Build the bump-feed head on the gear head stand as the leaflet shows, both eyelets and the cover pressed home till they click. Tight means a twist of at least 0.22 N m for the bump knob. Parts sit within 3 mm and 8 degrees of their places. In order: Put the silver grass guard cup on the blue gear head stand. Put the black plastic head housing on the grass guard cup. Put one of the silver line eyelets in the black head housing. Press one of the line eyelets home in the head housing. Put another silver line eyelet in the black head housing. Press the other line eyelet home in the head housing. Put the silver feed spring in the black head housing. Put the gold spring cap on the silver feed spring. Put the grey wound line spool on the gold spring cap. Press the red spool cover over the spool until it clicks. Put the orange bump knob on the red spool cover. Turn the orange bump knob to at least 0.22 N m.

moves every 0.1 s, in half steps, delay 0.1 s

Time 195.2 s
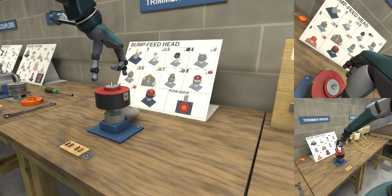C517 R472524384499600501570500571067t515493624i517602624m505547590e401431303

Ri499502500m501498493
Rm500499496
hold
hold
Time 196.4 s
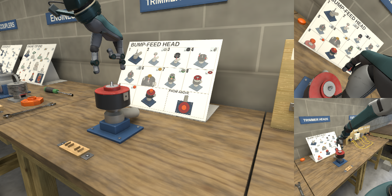C517 R472519383499600501570500571049t515503625i515591626m506544574e400430301

Rt500500499i500500499m500500501 B523500500
Rt500496500i500502500m500500501 B539500500
Rt500492500 B551500500
B556500500
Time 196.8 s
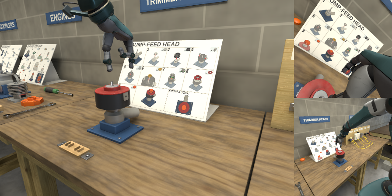C517 R481519389499600501570500571043t515508624i515588626m506544574e407430306

B553500499
R500498500 B544500499
B531500500
hold
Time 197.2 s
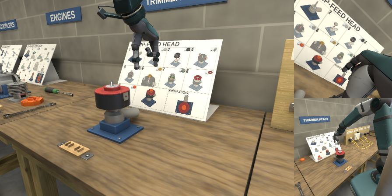C517 R499519401499600501570500571046t515505624i515588626m506544574e425431317

hold
hold
hold
hold
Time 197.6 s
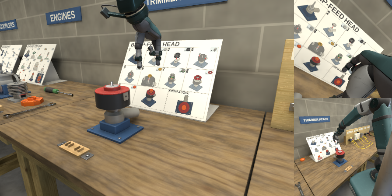C517 R500519401499600501570500571046t515505624i515588626m506544574e428431319

hold
hold
R470504507499490498500
R442510519496480495500
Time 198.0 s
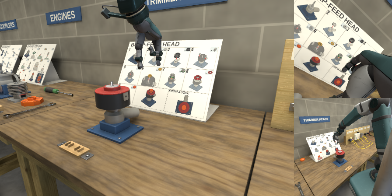C517 R500519401499600501570500572046t515505624i515588626m506544574e428431319

R425514539497472492500
R423518558497468492500
R425524574496466491500
R427526583496464491500
